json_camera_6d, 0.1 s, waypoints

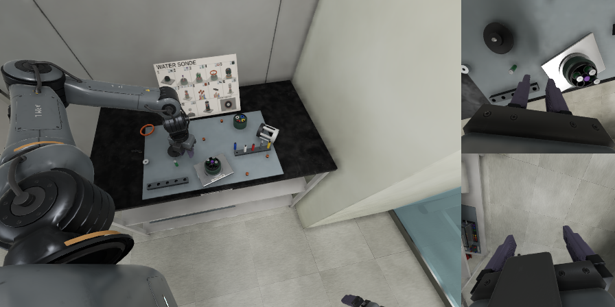R 414 522 603, 0 51 86, 58 70 -41, 94. L -191 -2 823, 0 51 86, 95 27 -16, 32. Base. Head 55 59. Camera 1622, 0 -51 -86
{"right": {"position": [0.414, 0.522, 0.603], "rotation": [0.816, -0.498, 0.294, 0.578, 0.703, -0.414], "gripper": 0.094}, "left": {"position": [-0.191, -0.002, 0.823], "rotation": [0.311, -0.817, 0.486, 0.950, 0.266, -0.162], "gripper": 0.032}, "base": [0.000, 0.000, 0.000], "head": [0.954, 1.037]}

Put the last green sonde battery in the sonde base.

{"right": {"position": [0.414, 0.521, 0.603], "rotation": [0.816, -0.498, 0.294, 0.578, 0.702, -0.415], "gripper": 0.094}, "left": {"position": [-0.239, 0.005, 0.836], "rotation": [0.300, -0.824, 0.480, 0.954, 0.255, -0.158], "gripper": 0.032}, "base": [0.000, 0.000, 0.000], "head": [0.948, 1.036]}
